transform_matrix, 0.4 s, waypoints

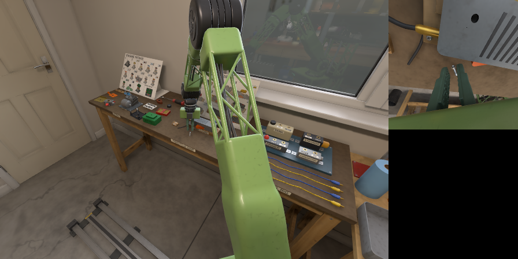R 816 34 17, -18 5 -98, -27 -96 0, 16. Head -12 38. Camera 24 177 652, 77 -16 -61, -21 -98 0
matrix: 0.946 -0.270 -0.181 0.816 -0.265 -0.963 0.053 0.034 -0.189 -0.002 -0.982 0.017; gripper: 0.016
head: -0.209 0.662

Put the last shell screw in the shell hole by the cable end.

matrix: 0.951 -0.250 -0.183 0.815 -0.245 -0.968 0.049 0.034 -0.189 -0.002 -0.982 -0.003
head: -0.211 0.661
